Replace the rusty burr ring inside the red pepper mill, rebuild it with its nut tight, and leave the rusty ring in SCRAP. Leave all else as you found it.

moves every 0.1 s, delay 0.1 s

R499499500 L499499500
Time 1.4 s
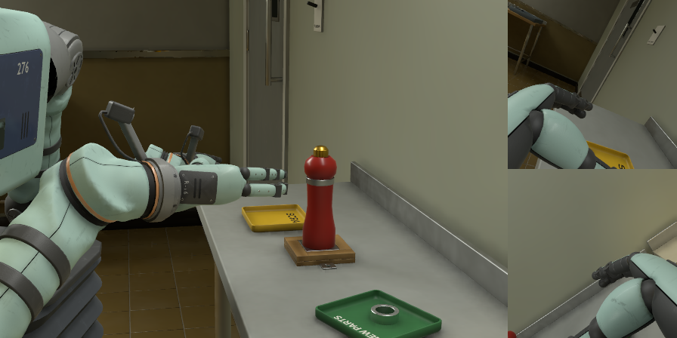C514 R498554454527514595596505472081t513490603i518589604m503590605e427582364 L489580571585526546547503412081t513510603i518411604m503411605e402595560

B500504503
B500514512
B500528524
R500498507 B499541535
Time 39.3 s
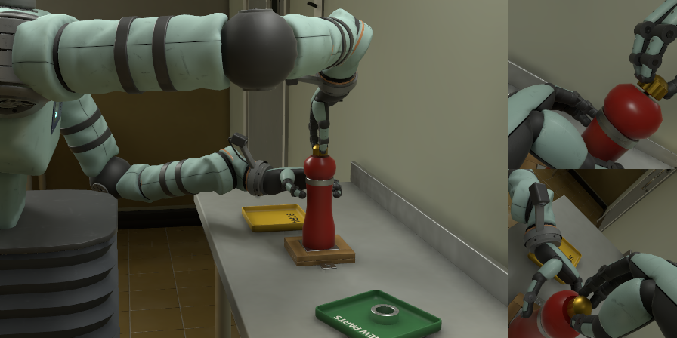C514 R529564544500600499484501599016t512524604i521554605m505553605e502520457 L529585546543512410410500457054t513494604i520428606m505427605e427595612

R498498501500448500500e504514553
R498498501500453500500e499515554
R498498500500472499500
hold
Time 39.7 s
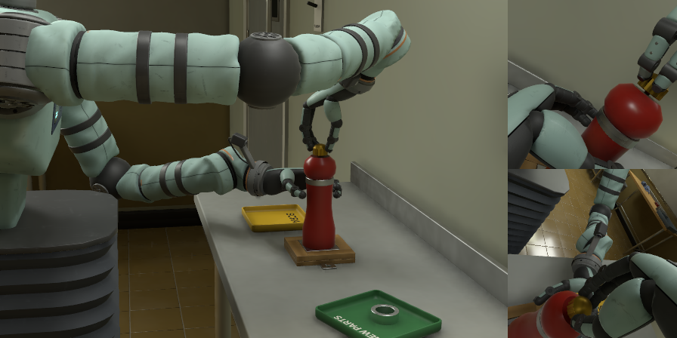C514 R529564545499600501420499560016t512524604i521554605m505553605e504527477 L529585546543512410410500457054t513494604i520428606m505427605e427595612

hold
R498498498499500500500
hold
R499498500
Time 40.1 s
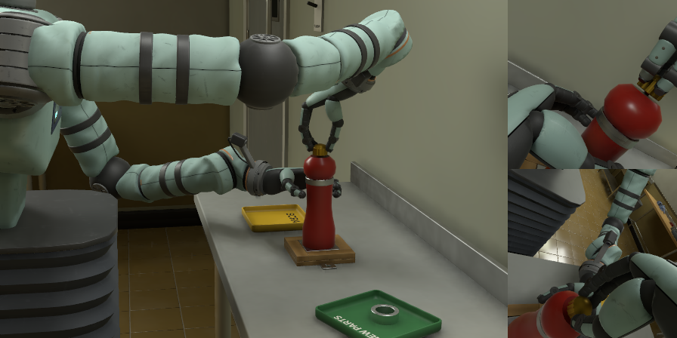C514 R529564544500600501415500553016t512524604i521554605m505553605e503527480 L529584546543512410410500457054t513494604i520428606m505427605e427595612

hold
hold
hold
R498498499500502500500t502510497i498493498m500496498
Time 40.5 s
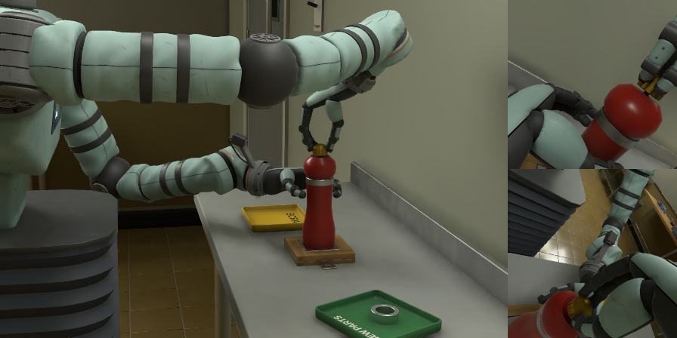C514 R529564545500600500415500553016t512524604i521554605m505553605e503527480 L529585546543512410410500457054t513494604i520428606m505427605e427595612

R498498499500506500500t500502500i500498500m500499500
R498498499500518500500t500499500i500501500m500501500
R499498499500532500500t500499500i500502500m500502500
R499498498500543500500t501499500i500503500m500502500
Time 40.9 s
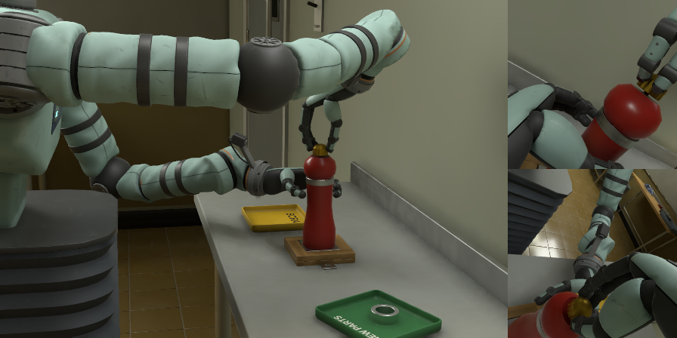C514 R529564545500600500428500569019t511522604i521555606m505554605e504528476 L529585546543512410410500457054t513494604i520428606m505427605e427595612

R499499498500549500500t501498500i500503500m500502500
R499499499500552500500t501497500i500503500m500503500
R499499500501553499500t500498500
R498499500501553499500m500502499
